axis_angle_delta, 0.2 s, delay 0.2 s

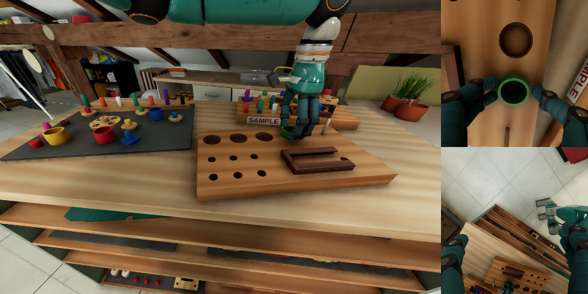R 360 -295 335, 0 1 -100, -98 21 1, 126, tips 0 -75 146, 12 74 147, -12 74 147. L 533 183 54, 0 -1 -100, 62 79 -1, 47, tips 0 33 145, 12 -31 147, -12 -32 147. Base. Head 46 36. Camera 169 63 239, 56 58 -59, 72 -70 0

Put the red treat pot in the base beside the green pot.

right position: 0.0 0.0 0.0
left position: 0.0 0.0 0.7; gripper: 5.1; thumb: 0.0 0.1 0.0; index: 0.0 -0.2 0.0; middle: 0.0 -0.1 0.0
base: 0.0 0.0 0.0
head: -0.1 0.0
